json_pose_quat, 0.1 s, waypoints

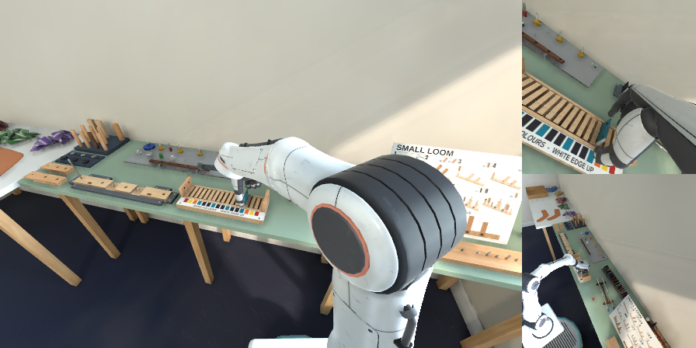R 625 211 70, 2 1 -100, 96 -27 2, 51, tips 21 17 176, 21 116 178, 9 62 105, -14 57 93, -30 56 84. Camera 27 156 643, 78 -1 -62, -1 -100 0
{"arm": {"position": [0.625, 0.211, 0.070], "rotation": [0.002, 0.796, 0.606, 0.011], "gripper": 0.051, "thumb": [0.021, 0.017, 0.176], "index": [0.021, 0.116, 0.178], "middle": [0.009, 0.062, 0.105], "ring": [-0.014, 0.057, 0.093], "little": [-0.030, 0.056, 0.084]}}

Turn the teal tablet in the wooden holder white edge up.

{"arm": {"gripper": 0.052, "thumb": [0.020, 0.016, 0.176], "ring": [-0.014, 0.057, 0.094]}}
